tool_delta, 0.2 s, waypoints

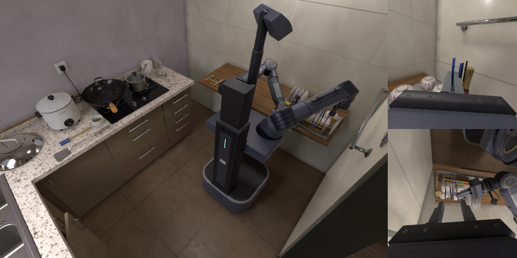R 709 734 848, 27 84 47, -87 0 49, 40. L 759 875 995, 99 -3 -13, -13 -1 -99, 4. Base. Camera 1782, -2 72 70, 100 3 0

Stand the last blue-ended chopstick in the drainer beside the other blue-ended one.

R500500500500500500500 L486501501501498501496 B500500500
